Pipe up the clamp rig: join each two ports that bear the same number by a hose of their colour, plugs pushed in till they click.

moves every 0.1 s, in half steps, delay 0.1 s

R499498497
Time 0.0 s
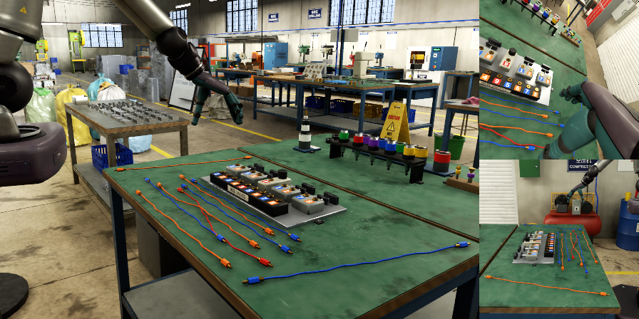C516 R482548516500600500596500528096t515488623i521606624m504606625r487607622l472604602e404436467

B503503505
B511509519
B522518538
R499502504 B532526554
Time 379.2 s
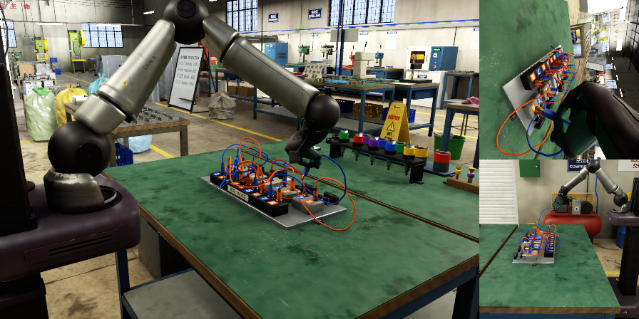C516 R545575503552573545435500576000t517536606i519553608m507545563r490542556l478542551e467484472

R501478590526528463500t502515491i503486490
R502486604525528464500t503518489i504484488
R506498621522528464500t503520487i504482486
R508512636519526469500t504522485i505480484
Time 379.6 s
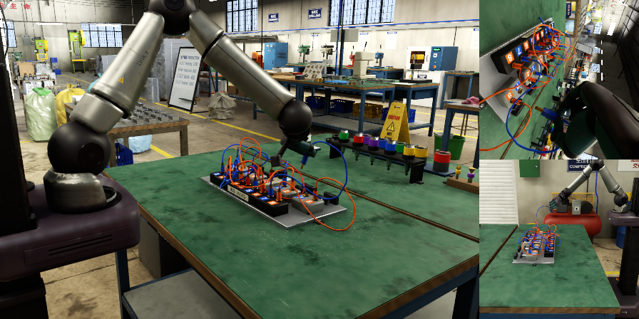C516 R547571518571554544447500585000t517536606i519553608m507545563r489543556l478542551e461481475

R510528642516522472500t504524483i506478482
R513548636512518477500t504525482i506477481
R517570625509514480500
R520598597507510486500
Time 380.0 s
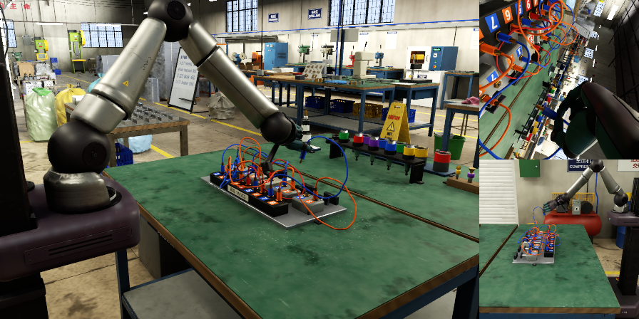C516 R549575539583540539458500591000t517537606i519553608m507545563r489543556l478542551e460488485

R523616566505506491500
R520612538
R517592517
R511564507
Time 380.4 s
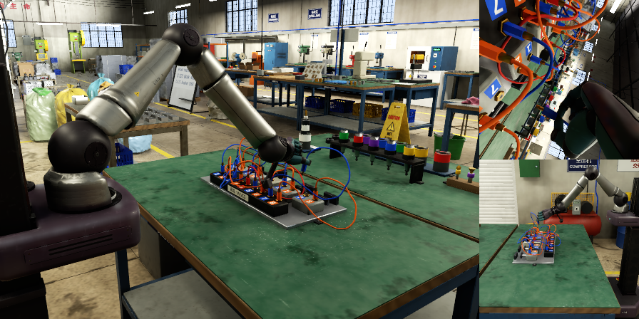C516 R553591550586535537461500592000t517537606i519553608m507545563r489543556l478542551e467503495

R507544502t503522485i505479484m500500499
R504532499t503518489i504483488m500501498r500501499l500500499
R504526499t502514492i503486491
Rt502513493i503487492m500500499
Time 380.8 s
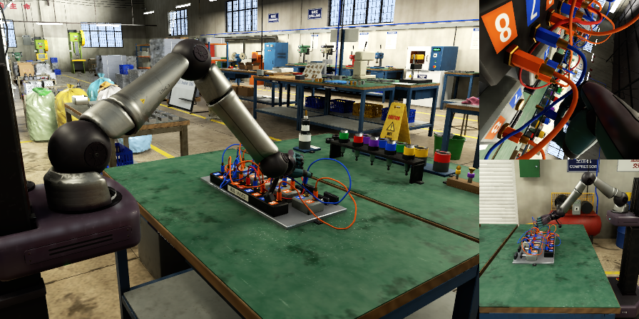C516 R554598551586534537461500592000t517537606i519553608m507545562r489543556l478542551e469507496

R502508499m500499501
hold
hold
hold
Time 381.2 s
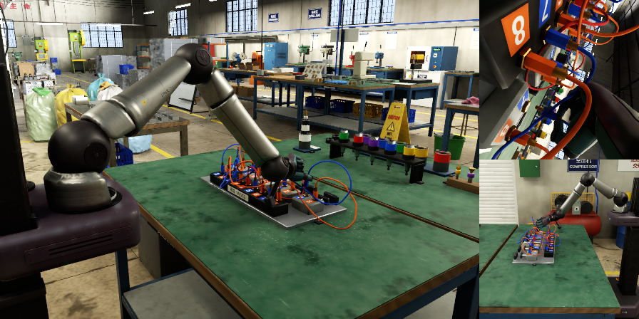C516 R555601551586534537461500592000t517536607i519553609m507545562r490544555l478542550e470509497

R506504495
R511510494r500499501l501500501
R511514494
R507516496
R503512497
